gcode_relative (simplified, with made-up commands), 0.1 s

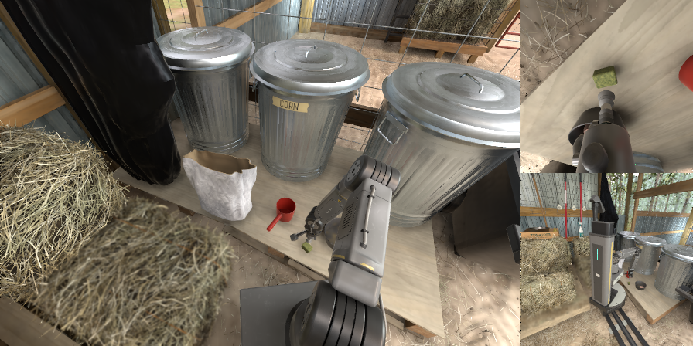R 431 -122 84, -1 0 -100, 86 51 0, 40. Base. Head -6 48. Camera 18 144 1037, 66 -7 -74, -10 -99 0

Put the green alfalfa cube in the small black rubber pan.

G91 G1 X-0.2 Y0.2 Z-1.3
